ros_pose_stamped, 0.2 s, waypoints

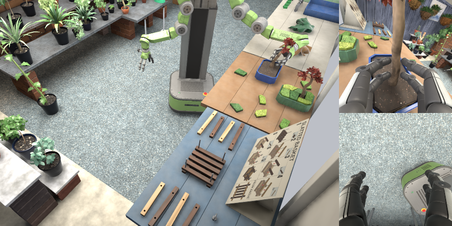R 120 -438 544, 0 0 -100, -86 51 0, 126, tips 18 -74 147, 18 74 147, -18 74 147, -18 -74 147. L 523 481 928, 58 -77 -27, -74 -63 24, 20, tips 18 19 146, 18 -17 146, -18 -18 146, -18 20 146. Base. Camera 1898 -180 1854, -68 -1 -73, -5 100 2
right_pose: {position: {x: 0.1201, y: -0.4384, z: 0.5435}, orientation: {x: 0.497, y: -0.868, z: 0.002, w: 0.000}}
right_gripper: {position: 0.1261}
right_thumb: {thumb_x: 0.0184, thumb_y: -0.0739, thumb_z: 0.1467}
right_index: {index_x: 0.0184, index_y: 0.0737, index_z: 0.1467}
right_middle: {middle_x: -0.0184, middle_y: 0.0737, middle_z: 0.1467}
right_ring: {ring_x: -0.0184, ring_y: -0.0737, ring_z: 0.1467}
left_pose: {position: {x: 0.5230, y: 0.4812, z: 0.9284}, orientation: {x: 0.752, y: -0.266, z: 0.501, w: 0.335}}
left_gripper: {position: 0.0205}
left_thumb: {thumb_x: 0.0183, thumb_y: 0.0192, thumb_z: 0.1463}
left_index: {index_x: 0.0184, index_y: -0.0173, index_z: 0.1464}
left_middle: {middle_x: -0.0184, middle_y: -0.0179, middle_z: 0.1460}
left_ring: {ring_x: -0.0184, ring_y: 0.0196, ring_z: 0.1464}
base: {forward: 0.0000, left: 0.0000, turn_left: 0.000}

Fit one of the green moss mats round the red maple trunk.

right_pose: {position: {x: 0.1204, y: -0.4382, z: 0.5436}, orientation: {x: 0.503, y: -0.865, z: 0.003, w: 0.001}}
right_thumb: {thumb_x: 0.0184, thumb_y: -0.0738, thumb_z: 0.1467}
right_index: {index_x: 0.0184, index_y: 0.0736, index_z: 0.1467}
right_middle: {middle_x: -0.0184, middle_y: 0.0736, middle_z: 0.1467}
right_ring: {ring_x: -0.0184, ring_y: -0.0736, ring_z: 0.1467}
left_pose: {position: {x: 0.5231, y: 0.4809, z: 0.9287}, orientation: {x: 0.752, y: -0.266, z: 0.501, w: 0.335}}
left_gripper: {position: 0.0394}
left_thumb: {thumb_x: 0.0183, thumb_y: 0.0280, thumb_z: 0.1463}
left_index: {index_x: 0.0184, index_y: -0.0276, index_z: 0.1464}
left_middle: {middle_x: -0.0184, middle_y: -0.0281, middle_z: 0.1460}
left_ring: {ring_x: -0.0184, ring_y: 0.0276, ring_z: 0.1464}
base: {forward: -0.0003, left: -0.0005, turn_left: 0.000}
